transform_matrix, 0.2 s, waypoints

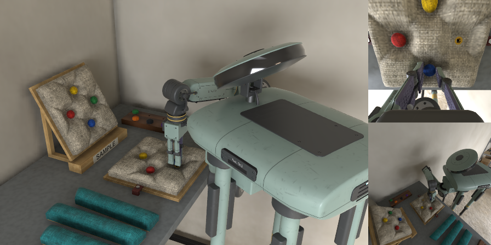R 401 81 66, 0 -1 -100, 50 -87 0, 28. Base. Camera -578 744 816, 72 -51 -46, -58 -82 0
matrix: 0.866 0.500 0.001 0.401 0.500 -0.866 -0.005 0.081 -0.002 0.005 -1.000 0.066; gripper: 0.028
base: 0.000 0.000 0.000

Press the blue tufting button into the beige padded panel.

matrix: 0.866 0.500 0.001 0.401 0.500 -0.866 -0.005 0.082 -0.001 0.005 -1.000 0.057; gripper: 0.018
